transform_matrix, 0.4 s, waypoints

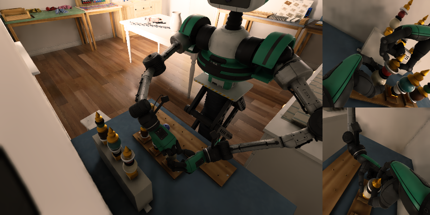R 494 112 131, -27 4 -96, 2 100 4, 20, tips 16 22 106, 17 72 108, 7 43 74, -10 40 66, -21 39 59. L 496 116 74, 31 -89 -33, -94 -33 1, 39, tips 15 -16 125, 24 -70 126, 7 -70 125, -10 -43 56, -22 -42 51. Base. Camera 797 381 702, -50 -56 -66, -75 66 1
right matrix: -0.964 0.020 -0.267 0.494 0.010 0.999 0.041 0.112 0.267 0.037 -0.963 0.131; gripper: 0.020; thumb: 0.016 0.022 0.106; index: 0.017 0.072 0.108; middle: 0.007 0.043 0.074; ring: -0.010 0.040 0.066; little: -0.021 0.039 0.059
left matrix: 0.115 -0.944 0.309 0.496 -0.311 -0.329 -0.891 0.116 0.943 0.006 -0.332 0.074; gripper: 0.039; thumb: 0.015 -0.016 0.125; index: 0.024 -0.070 0.126; middle: 0.007 -0.070 0.125; ring: -0.010 -0.043 0.056; little: -0.022 -0.042 0.051
base: 0.000 0.000 0.000

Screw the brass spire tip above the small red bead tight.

right matrix: -0.964 0.022 -0.266 0.494 0.012 0.999 0.041 0.112 0.266 0.036 -0.963 0.129; gripper: 0.013; thumb: 0.017 0.027 0.106; index: 0.018 0.065 0.108; little: -0.022 0.039 0.060
left matrix: 0.114 -0.944 0.308 0.495 -0.311 -0.329 -0.892 0.116 0.944 0.006 -0.331 0.074; gripper: 0.024; thumb: 0.018 -0.048 0.116; index: 0.022 -0.056 0.122; middle: 0.006 -0.054 0.119; little: -0.021 -0.042 0.051
